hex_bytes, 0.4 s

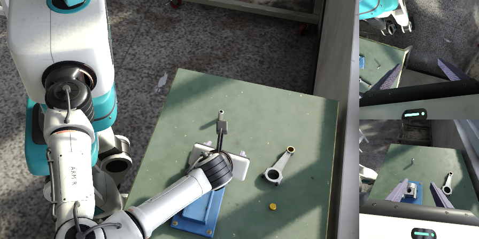R 115 979 637, 18 72 66, 95 5 -32, 76. L -9 808 1135, 0 100 0, -17 0 99, 128. Base. Camera 1082, 0 80 60, 100 0 0

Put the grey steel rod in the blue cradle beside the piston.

81FB658F07473389AF670800800800800800800000800800800
